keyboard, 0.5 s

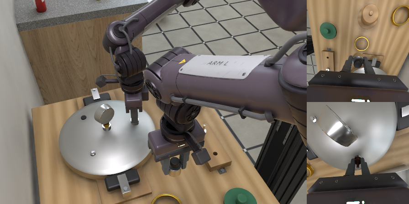R -61 693 644, 0 100 0, -10 0 99, 17. L 47 597 397, 0 100 0, -93 0 -37, 33. Base. Camera 779, 0 70 71, 100 0 0

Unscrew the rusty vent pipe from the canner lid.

R> q54 x17 L> x33
